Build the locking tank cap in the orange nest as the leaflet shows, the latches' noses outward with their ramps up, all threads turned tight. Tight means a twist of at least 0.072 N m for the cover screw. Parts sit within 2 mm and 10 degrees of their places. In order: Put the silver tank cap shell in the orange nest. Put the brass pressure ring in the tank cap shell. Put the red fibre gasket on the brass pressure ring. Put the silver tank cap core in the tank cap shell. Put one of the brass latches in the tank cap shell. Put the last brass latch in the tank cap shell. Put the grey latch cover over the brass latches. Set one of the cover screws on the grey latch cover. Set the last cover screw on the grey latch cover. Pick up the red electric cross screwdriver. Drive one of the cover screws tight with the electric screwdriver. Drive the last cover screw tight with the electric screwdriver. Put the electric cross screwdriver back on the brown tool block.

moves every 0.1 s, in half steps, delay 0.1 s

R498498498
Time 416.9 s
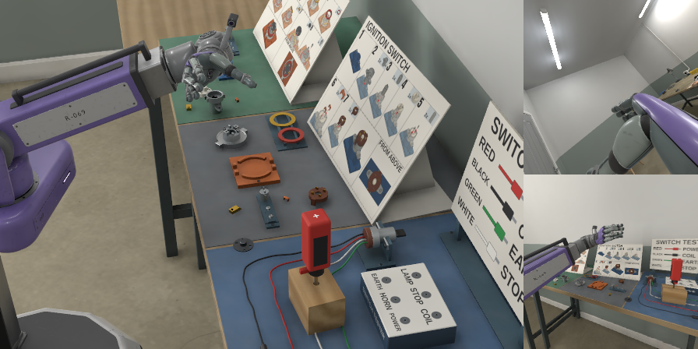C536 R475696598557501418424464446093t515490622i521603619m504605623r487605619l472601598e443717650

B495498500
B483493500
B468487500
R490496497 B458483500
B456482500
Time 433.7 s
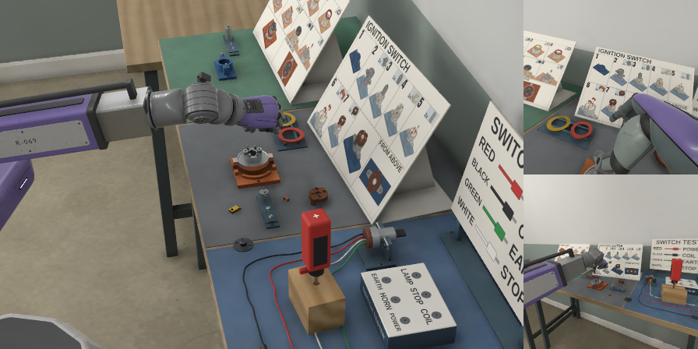C536 R491761659508587549597482516033t515512622i515583623m506537587r491532578l482532570e436729628

R464528478490496531500
R474520483493498521500
R483512488496498514500
hold
hold
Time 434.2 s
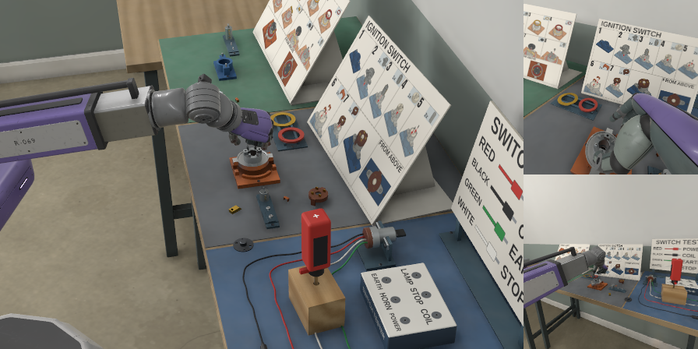C536 R485766656492589545598499518033t515512622i515583623m506537587r491532578l482532570e437728626

hold
hold
R498506500
R498516500498500500500
R498530500
R500538500
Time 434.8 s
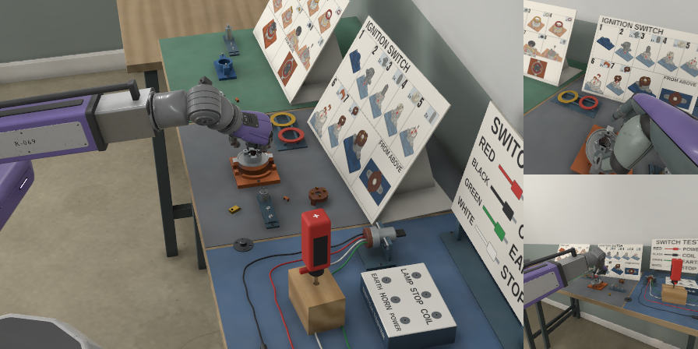C536 R485769656492589544598500519033t515512622i515583623m506537587r491532578l482532570e437730626

R498534498
R498522498
R498510498
hold
hold
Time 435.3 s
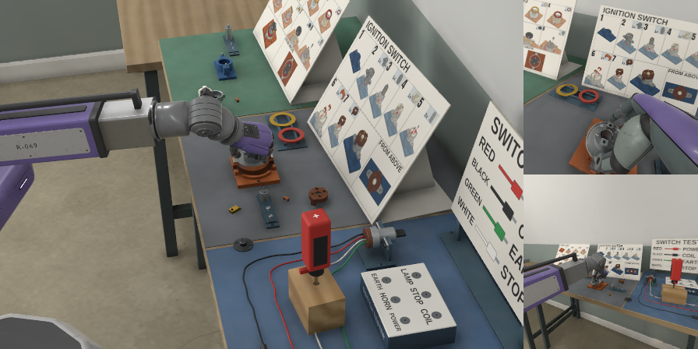C536 R485775656492589544598500519033t515512622i515583623m506537587r491532578l482532570e437735626

Rt500503500
Rt500506500i500497500
hold
Rt500503500
Ri500496500
hold
Rt500501500i499496500
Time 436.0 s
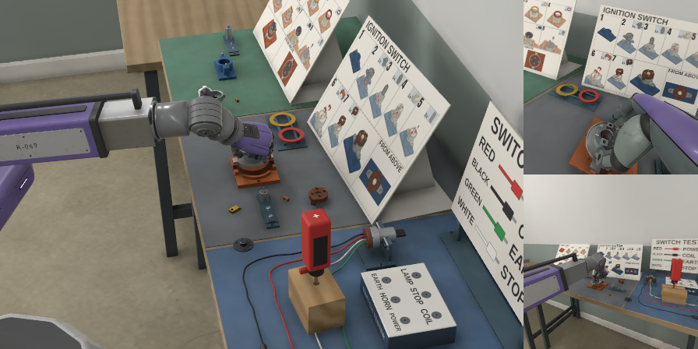C536 R485775656492589544598500519026t515517622i516578623m506537587r491532578l482532570e437735626

Rt500502500i499496500
Rt500503500i500495500
Rt500498500i500493500
Ri500492500
Rt500501500i500497500
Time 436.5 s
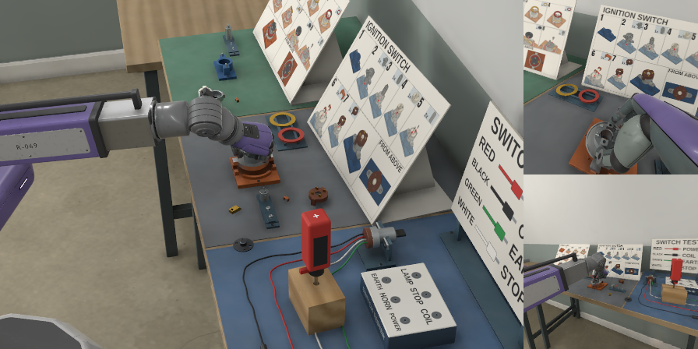C536 R485775656492589544598500519023t515516622i515571623m506537587r491532578l482532570e437735626

Rt501510498i501491499m500499498r500499498l501500499
Rt501518496i502486497m501498496r500499496l501499496
Rt501521495i502481496m501498496l502499496
Rm501498496r500499496l502499496
Rt502521495i503480496m500498496r500499496l502500496
